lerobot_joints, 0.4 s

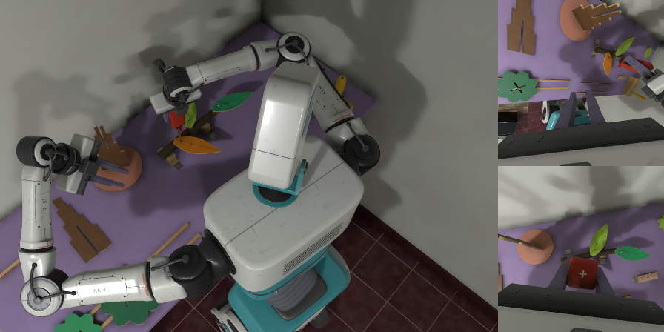R joints 105 10 -94 86 -95 88 -94, 531 -3 220, 33 -6 -94, -17 -99 0, 42. L joints 76 62 -44 103 -60 107 -99, 388 242 310, -10 -50 -86, 52 -76 38, 24. Torso joints 382. Base. Camera -269 353 1422, 38 -31 -87, -60 -80 2
{"right_j1.pos": 104.8, "right_j2.pos": 9.8, "right_j3.pos": -94.3, "right_j4.pos": 86.0, "right_j5.pos": -94.9, "right_j6.pos": 87.7, "right_j7.pos": -94.4, "right_grip.pos": 33, "left_j1.pos": 76.3, "left_j2.pos": 62.4, "left_j3.pos": -43.6, "left_j4.pos": 103.4, "left_j5.pos": -60.5, "left_j6.pos": 107.0, "left_j7.pos": -98.7, "left_grip.pos": 19, "t1.pos": 382.1, "forward.pos": 0.0, "left.pos": 0.0, "turn_left.pos": 0.0}

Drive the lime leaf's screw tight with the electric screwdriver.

{"right_j1.pos": 107.1, "right_j2.pos": 9.1, "right_j3.pos": -92.4, "right_j4.pos": 83.9, "right_j5.pos": -93.1, "right_j6.pos": 90.5, "right_j7.pos": -95.4, "right_grip.pos": 25, "left_j1.pos": 76.0, "left_j2.pos": 62.5, "left_j3.pos": -43.6, "left_j4.pos": 103.6, "left_j5.pos": -60.5, "left_j6.pos": 106.8, "left_j7.pos": -98.8, "left_grip.pos": 19, "t1.pos": 383.7, "forward.pos": 0.0, "left.pos": 0.0, "turn_left.pos": 0.0}
